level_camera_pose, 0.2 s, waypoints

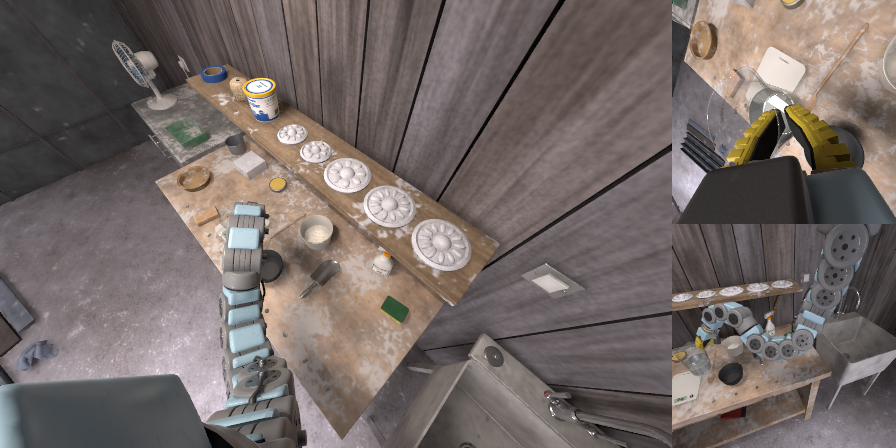R -309 690 458, -31 81 50, 94 33 5, 3. Base. Camera 1825, 0 85 53, 100 0 0
R423672364469581550594533505003 B500500500

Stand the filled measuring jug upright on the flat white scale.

R423672364468580550594534505000 B495517500
